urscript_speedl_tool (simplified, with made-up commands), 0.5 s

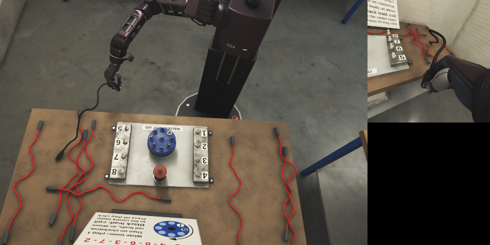R -222 1121 730, 27 92 -29, -75 1 -66, 10, tips 10 29 105, 19 52 108, 3 51 109, -8 34 55, -18 32 50. Base. Camera 2069, 7 90 44, 100 -8 0

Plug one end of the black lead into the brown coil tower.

speedl(in_tool([0.002, -0.002, -0.001, 0.00, 0.00, 0.00]), a=5)
rq_move(255)
set_thumb([0.000, 0.000, 0.000])
set_index([0.000, 0.000, 0.000])
set_middle([0.000, 0.000, 0.000])
set_ring([0.000, 0.000, 0.000])
set_little([0.000, 0.000, 0.000])
set_base([0.000, 0.000, 0.000])
